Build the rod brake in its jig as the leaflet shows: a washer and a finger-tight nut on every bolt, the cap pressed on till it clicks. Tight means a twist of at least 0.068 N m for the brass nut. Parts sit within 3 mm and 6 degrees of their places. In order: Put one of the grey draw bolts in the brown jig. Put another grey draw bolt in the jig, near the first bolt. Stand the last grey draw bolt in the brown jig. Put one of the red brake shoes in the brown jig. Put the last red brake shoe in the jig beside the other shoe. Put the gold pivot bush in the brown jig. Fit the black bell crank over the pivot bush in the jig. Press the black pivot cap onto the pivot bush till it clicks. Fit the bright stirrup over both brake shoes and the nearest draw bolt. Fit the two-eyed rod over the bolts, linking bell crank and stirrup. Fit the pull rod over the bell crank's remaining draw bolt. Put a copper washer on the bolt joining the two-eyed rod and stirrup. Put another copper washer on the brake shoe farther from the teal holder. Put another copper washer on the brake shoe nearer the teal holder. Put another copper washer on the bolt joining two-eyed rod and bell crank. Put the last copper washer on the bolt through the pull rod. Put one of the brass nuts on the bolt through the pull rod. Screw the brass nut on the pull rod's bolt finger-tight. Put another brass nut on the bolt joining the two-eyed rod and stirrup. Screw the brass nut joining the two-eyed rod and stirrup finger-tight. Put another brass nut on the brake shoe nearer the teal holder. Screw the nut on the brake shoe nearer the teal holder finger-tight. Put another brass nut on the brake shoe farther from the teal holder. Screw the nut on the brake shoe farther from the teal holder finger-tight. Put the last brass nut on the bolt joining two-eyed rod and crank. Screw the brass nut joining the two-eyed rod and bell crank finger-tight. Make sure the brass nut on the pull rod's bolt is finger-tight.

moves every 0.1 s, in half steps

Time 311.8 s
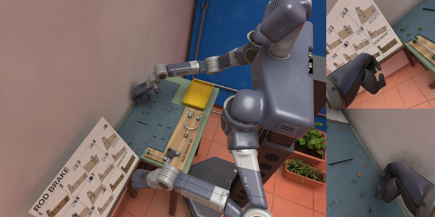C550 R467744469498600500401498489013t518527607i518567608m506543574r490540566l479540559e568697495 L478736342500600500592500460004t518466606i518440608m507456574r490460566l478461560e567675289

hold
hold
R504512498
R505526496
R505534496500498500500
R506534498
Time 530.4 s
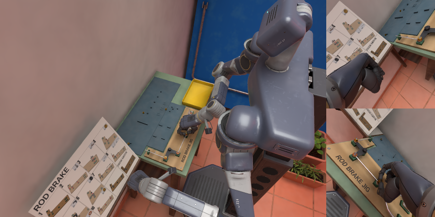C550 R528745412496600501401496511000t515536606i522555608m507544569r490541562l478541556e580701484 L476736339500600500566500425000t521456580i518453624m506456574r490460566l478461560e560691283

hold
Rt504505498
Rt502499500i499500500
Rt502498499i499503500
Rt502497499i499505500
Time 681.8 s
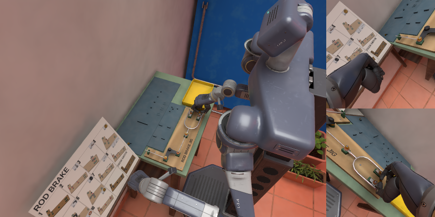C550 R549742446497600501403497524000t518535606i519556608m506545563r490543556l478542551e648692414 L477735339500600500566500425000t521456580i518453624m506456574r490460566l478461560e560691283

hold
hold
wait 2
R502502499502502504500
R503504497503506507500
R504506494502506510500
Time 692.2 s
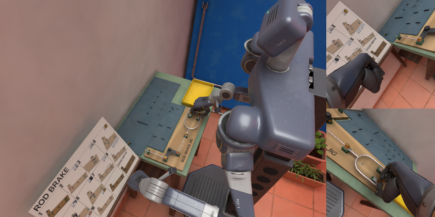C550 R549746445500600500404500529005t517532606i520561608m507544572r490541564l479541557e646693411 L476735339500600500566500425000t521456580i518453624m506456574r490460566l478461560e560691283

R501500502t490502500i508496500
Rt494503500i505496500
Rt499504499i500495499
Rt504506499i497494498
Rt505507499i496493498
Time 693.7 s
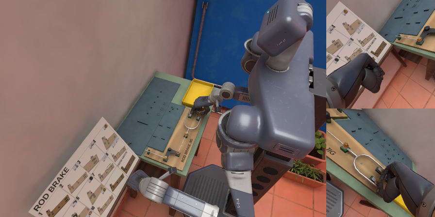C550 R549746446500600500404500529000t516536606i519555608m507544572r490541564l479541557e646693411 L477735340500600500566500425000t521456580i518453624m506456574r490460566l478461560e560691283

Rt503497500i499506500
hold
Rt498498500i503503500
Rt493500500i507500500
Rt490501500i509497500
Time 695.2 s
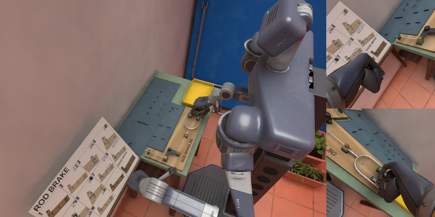C550 R549746445500600500404500529000t513536606i522555608m507544572r490541564l479541557e646693411 L476735339500600500566500425000t521456580i518453624m506456574r490460566l478461560e560691283

Rt506504498i497496497
hold
Rt505505498
Rt503499500i499501500
Rt503498500i499504500
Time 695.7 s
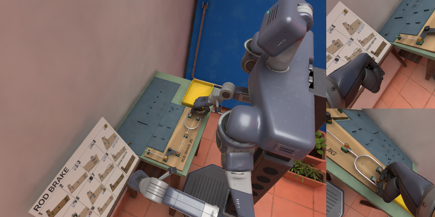C550 R549746445500600500404500529001t517535606i519556608m507544572r490541564l479541557e646693411 L477735339500600500566500425000t521456580i518453624m506456574r490460566l478461560e560691283

Rt502497500i499505500
Rt499498499i501504499
Rt494499500i505501500
Rt491501500i508498500
Rt490502500i508496500
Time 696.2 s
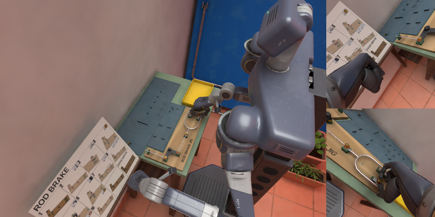C550 R549746445500600500404500529004t512533606i525559608m507544572r490541564l479541557e646693411 L476735339500600500566500425000t521456580i518453624m506456574r490460566l478461560e560691283

Rt495503500i504496500
Rt500505499i500494499
Rt504507499i496493498
Rt505507499i496493498
Rt504504499i496496498
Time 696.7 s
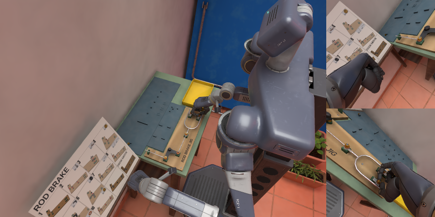C550 R549746445500600500404500529000t510538606i526554608m507544572r490541564l479541557e646693411 L476735339500600500566500425000t521456580i518453624m506456574r490460566l478461560e560691283

Rt505503499
hold
Rt505503498i497496497
Rt506503498i497496497
Ri497496497
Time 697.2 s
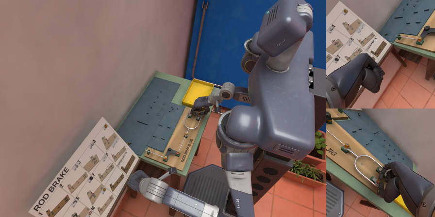C550 R549746445500600500404500529000t514536606i521555608m507544572r490541564l479541557e646693411 L476735339500600500566500425000t521456580i518453624m506456574r490460566l478461560e560691283

Rt506504497i498496497
hold
Rt504505498
Rt502499500i499502500
Rt502497500i499505500
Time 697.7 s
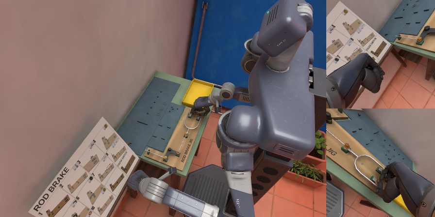C550 R549746445500600500404500529001t518535606i519557608m507544572r490541564l479541557e646693411 L477735339500600500566500425000t521456580i518453624m506456574r490460566l478461560e560691283

Rt500497500
Rt496499500i503503500
Rt492500500i507499500
Rt491502500i509497500
Rt493502500i506496500
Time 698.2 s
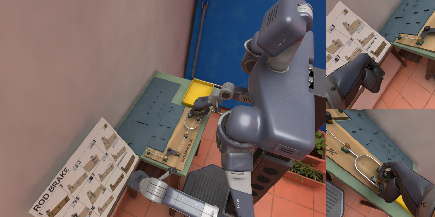C550 R549746445500600500404500529004t511533606i525559608m507544572r490541564l479541557e646693411 L476735339500600500566500425000t521456580i518453624m506456574r490460566l478461560e560691283

Rt498504500i501495499
Rt503506499i497493498
Rt505507499i495493498
Rt505505499
Rt504503499
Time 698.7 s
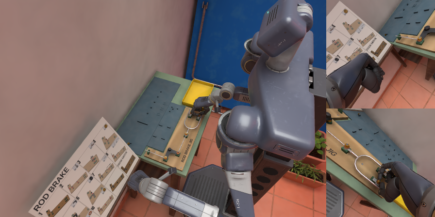C550 R548746445500600500404500529000t511538606i525554609m507544572r490541564l479541557e646693411 L476735339500600500566500425000t521456580i518453624m506456574r490460566l478461560e560691283

Rt505503498
Rt505503498i497496497
Rt506503498
Ri496496497
Rt506504498
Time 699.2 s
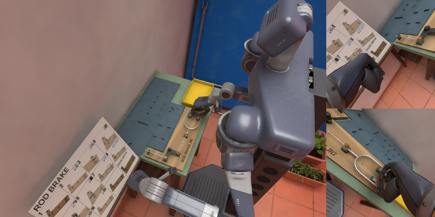C550 R549746445500600500404500529000t515536607i521555609m507544572r490541564l479541557e646693411 L476735339500600500566500425000t521456580i518453624m506456574r490460566l478461560e560691283

hold
Rt504505497
Rt502499499i499501499
Rt502498499i499504499
Rt502497500i499505500
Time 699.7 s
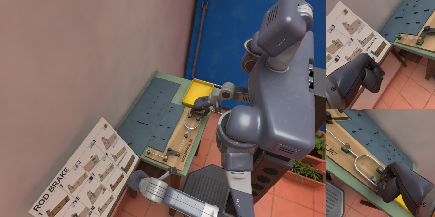C550 R549746445500600500404500528002t518534606i519558608m507544572r490541564l479541557e646693411 L477735339500600500566500425000t521456580i518453624m506456574r490460566l478461560e560691283

Rt499498500i502503500
Rt494500500i506501500
Rt490501500i508498500
Rt490502500i507497500
Rt495503500i503495499
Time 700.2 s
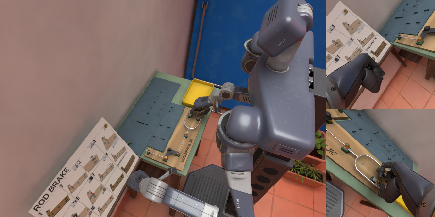C550 R549746445500600500404500529002t508534606i527558608m507544572r490541564l479541557e646693411 L477735339500600500566500425000t521456580i518453624m506456574r490460566l478461560e560691283

Rt501505500i499494499
Rt505507499i496493498
Rt506506499i496494498
hold
Rt505503499i497496498
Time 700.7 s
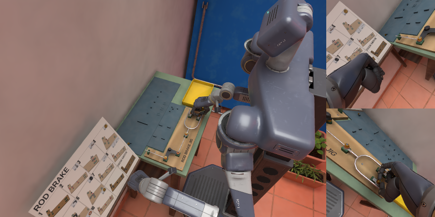C550 R549746445500600500404500529000t511538606i525554608m507544572r490541564l479541557e646693411 L476735339500600500566500425000t521456580i518453624m506456574r490460566l478461560e560691283

Rt505503498
Rt505503498i496496497
Rt506503497i496496497
Rt506504497
Rt506504497i498496497
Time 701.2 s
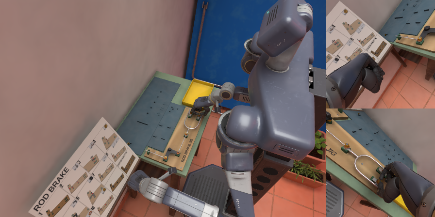C550 R549746445500600500404500529000t516535606i520555608m507544572r490541564l479541557e646693411 L476735339500600500566500425000t521456580i518453624m506456574r490460566l478461560e560691283

hold
Rt502499500i499500500
Ri499503500
Rt501497500i499505500
Rt500498500i501504500
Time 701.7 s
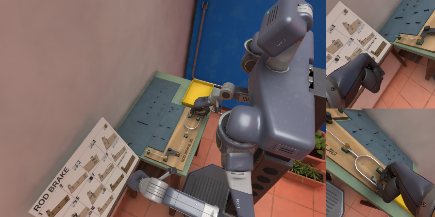C550 R549746445500600500404500529002t518534606i518558608m507544572r490541564l479541557e646693411 L477735339500600500566500425000t521456580i518453624m506456574r490460566l478461560e560691283

Rt496499500i504502500
Rt492501500i508499500
Rt490502500i508496499
Rt493502500
Rt499504500i500494499
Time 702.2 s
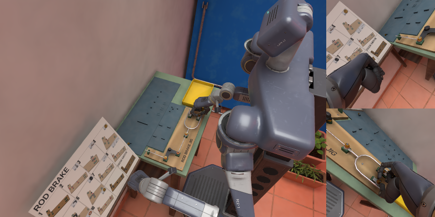C550 R549746445500600500404500529001t508534606i528557607m507544572r490541564l479541557e646693411 L477735339500600500566500425000t521456580i518453624m506456574r490460566l478461560e560691283

Rt504506499i497493499
Rt505507498i495493498
Rt504504499
Rt504503499i497496498
R503502501t505503499i497496498
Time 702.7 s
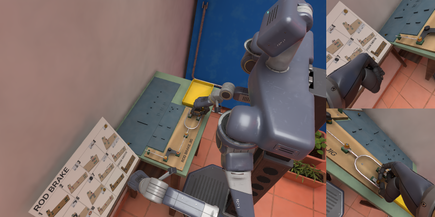C550 R548746445500600500404500529000t511538606i524554608m507544572r490541564l479541557e646693411 L476735339500600500566500425000t521456580i518453624m506456574r490460566l478461560e560691283

Rt505503498
R502502499t506503498i497496497
Rt506503498i497496497
Rt507503498
hold
